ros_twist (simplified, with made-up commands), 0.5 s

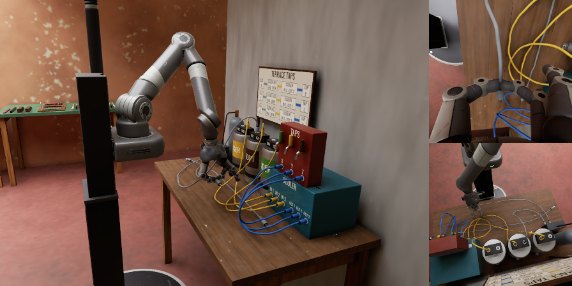R 381 -108 154, 14 2 -99, 99 1 14, 0, tips 0 -11 158, 30 94 176, 0 7 160, -30 94 177. Base. Camera -150 -1258 696, 40 87 -28, 91 -41 2

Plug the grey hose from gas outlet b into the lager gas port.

twist: {linear: {x: 0.107, y: 0.181, z: 0.173}, angular: {x: 0.58, y: -0.05, z: 0.00}}
gripper: {position: 0.000}
thumb: {thumb_x: 0.000, thumb_y: 0.011, thumb_z: -0.008}
index: {index_x: 0.000, index_y: 0.000, index_z: 0.000}
middle: {middle_x: 0.000, middle_y: -0.016, middle_z: -0.014}
ring: {ring_x: 0.000, ring_y: 0.000, ring_z: 0.000}
cmd_vel: {linear: {x: 0.000, y: 0.000}, angular: {z: 0.000}}
